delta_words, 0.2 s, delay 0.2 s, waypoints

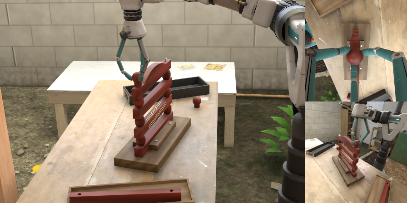R -76 559 1552, 0 100 0, -64 0 77, 31, tips 0 -21 198, 12 13 198, -26 8 199. Base. Camera 1612, -1 39 92, 100 4 0

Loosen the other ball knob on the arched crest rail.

R right 5 up 3 away 1 ccw 56 open 2t500534485i466472479m553477474 B500500500
